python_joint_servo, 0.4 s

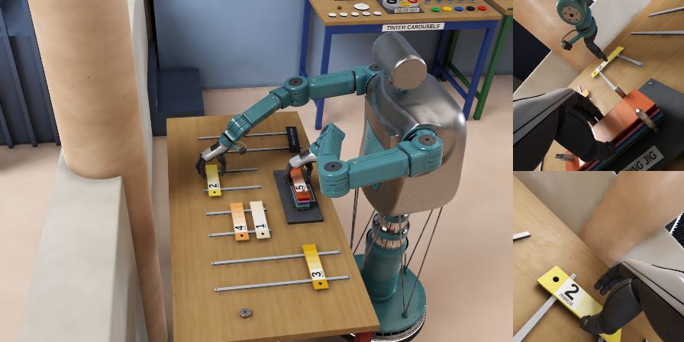R joints 87 12 -93 48 59 -51 48, 705 -124 42, 0 0 -100, 100 0 0, 51, tips 15 14 124, 21 80 125, 4 80 126. L joints 90 12 -98 121 44 -100 109, 402 -4 76, 0 2 -100, -100 -2 0, 40, tips 15 -18 124, 21 -72 125, 4 -74 125. Torso joints 297. Base. Camera 822 1532 1333, -13 -78 -61, -99 15 2
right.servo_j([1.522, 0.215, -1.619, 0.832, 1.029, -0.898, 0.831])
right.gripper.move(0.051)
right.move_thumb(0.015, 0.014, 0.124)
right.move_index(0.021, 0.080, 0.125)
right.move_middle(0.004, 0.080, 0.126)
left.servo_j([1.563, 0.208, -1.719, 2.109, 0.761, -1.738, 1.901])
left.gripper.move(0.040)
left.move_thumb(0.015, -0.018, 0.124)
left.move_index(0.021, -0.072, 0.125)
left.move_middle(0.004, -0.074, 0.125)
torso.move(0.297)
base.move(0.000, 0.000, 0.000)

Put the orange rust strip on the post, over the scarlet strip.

right.servo_j([1.523, 0.216, -1.619, 0.833, 1.029, -0.899, 0.832])
right.move_index(0.021, 0.079, 0.125)
left.servo_j([1.558, 0.204, -1.740, 2.102, 0.745, -1.727, 1.911])
left.gripper.move(0.025)
left.move_thumb(0.016, -0.034, 0.122)
left.move_index(0.021, -0.061, 0.123)
left.move_middle(0.004, -0.069, 0.124)
